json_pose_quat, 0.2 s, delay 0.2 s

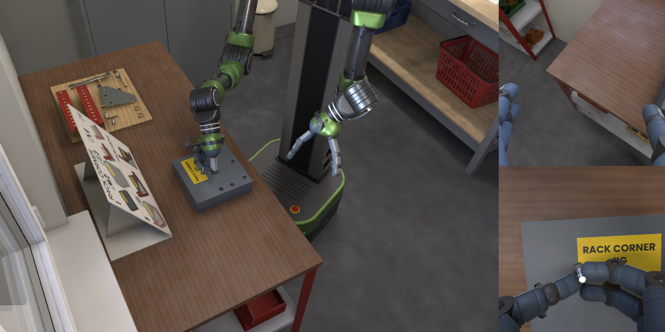R 666 44 97, 22 -6 -97, -34 -94 -2, 0, tips 0 -9 129, 12 8 131, -12 5 129. L 511 338 214, 62 16 -77, 12 -99 -11, 126, tips 0 75 145, 12 -74 147, -12 -74 147. Base. Camera 1387 736 1229, -54 -39 -74, -62 78 4
{"right": {"position": [0.666, 0.044, 0.097], "rotation": [0.011, 0.978, -0.175, 0.113], "gripper": 0.000, "thumb": [0.000, -0.009, 0.129], "index": [0.012, 0.008, 0.131], "middle": [-0.012, 0.005, 0.129]}, "left": {"position": [0.511, 0.338, 0.214], "rotation": [0.072, -0.939, -0.040, -0.334], "gripper": 0.126, "thumb": [0.000, 0.075, 0.145], "index": [0.012, -0.074, 0.147], "middle": [-0.012, -0.074, 0.147]}, "base": [0.000, 0.000, 0.000]}

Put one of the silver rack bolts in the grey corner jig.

{"right": {"position": [0.659, 0.113, 0.078], "rotation": [0.072, 0.991, -0.112, 0.032], "thumb": [0.000, -0.007, 0.128], "index": [0.012, 0.004, 0.128], "middle": [-0.012, 0.004, 0.129]}}
